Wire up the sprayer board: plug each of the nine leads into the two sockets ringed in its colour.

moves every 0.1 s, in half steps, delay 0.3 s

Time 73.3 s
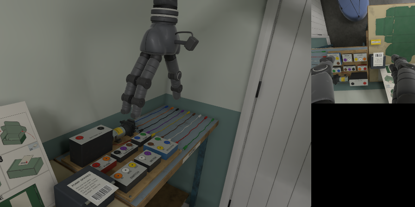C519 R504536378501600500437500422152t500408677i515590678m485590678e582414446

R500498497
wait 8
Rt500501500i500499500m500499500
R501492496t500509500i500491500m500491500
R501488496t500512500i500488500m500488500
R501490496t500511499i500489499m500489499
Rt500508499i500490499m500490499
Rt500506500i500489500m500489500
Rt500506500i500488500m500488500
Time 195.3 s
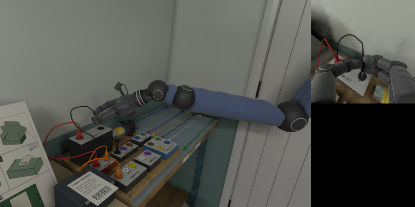C519 R450579440414550508509500600004t500485658i515509660m485514660e635562439

hold
R499508498
R499516498i500495498
R499514498t500505498
R499508498m500496498
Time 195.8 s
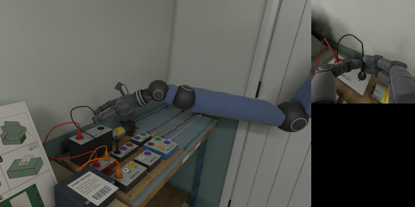C519 R450579440414550508510500600004t500485658i515509660m485514660e636562439

R499506498
R499502498
R506498498
R512496498
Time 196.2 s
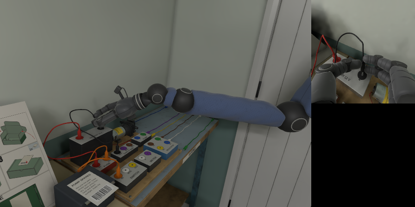C519 R449583440414550508510500600004t500485658i515509660m485514660e636562439

R514496497t500504498
R514496497t500503499i500497499m500498500
R514498497i500496498
R514500497
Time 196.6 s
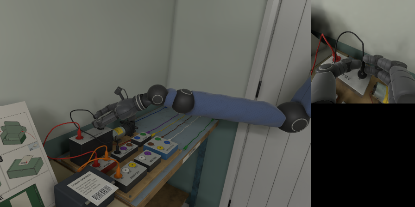C519 R450583440414550508510500600003t500486658i515509660m485513659e636562439

R514504497500500500500t500505498i500495498m500497499
R514506497t500506497m500497498
R514506497
R514504497499500498500m500498499
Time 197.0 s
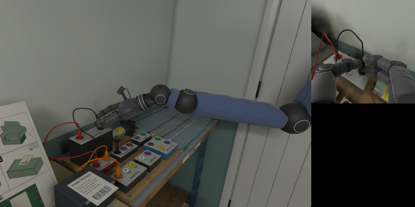C519 R452583439414550508510500600003t500485659i515508660m485513660e638563439

R508502499499500486500
R504498499498500473500e460480503
R500496500498500467500
R502496499499500464500t500505497
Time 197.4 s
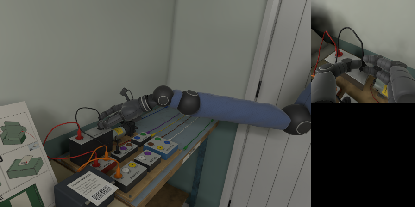C519 R455584439414550508510501600002t500485659i515509661m485510658e641564438

R502496499497500465500t500506497
R502496499497500465500i500494498
R502496499497500465500t500507496m500499500
R499498498498500467500t500506496i500495498
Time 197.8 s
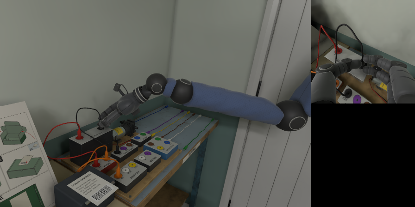C519 R455584439427568507510500600002t500485660i515509660m485510658e631560437

R499506498500500478500t500507496i500494498
R501514497
R504520499499500498500
R502522499
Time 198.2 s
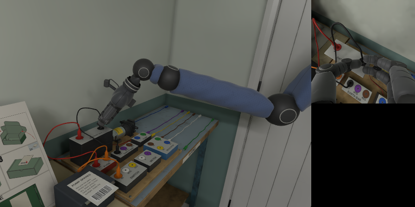C519 R456583440447585505510500600002t500484660i515508660m485509658e618552433

R501528497
R503532497
hold
R503530497
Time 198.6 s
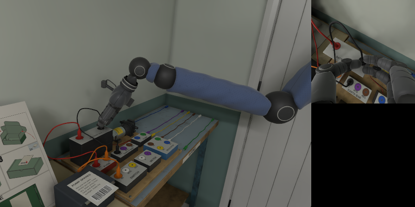C519 R456585440449586505510500600002t500484660i515509659m485509658e617551432

hold
hold
R505518496i500494501
R505508496t500504497i500498502m500503501
R505504496t500498498i500506502m500508501
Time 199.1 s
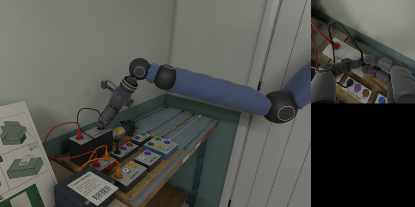C519 R455585440449586505510500600002t500484659i515509657m485509658e616551432

R505502496t500494500i500511503m500511502
Rt500494500i500513503
R505496496i500513505m500505501
R510488498i500513505
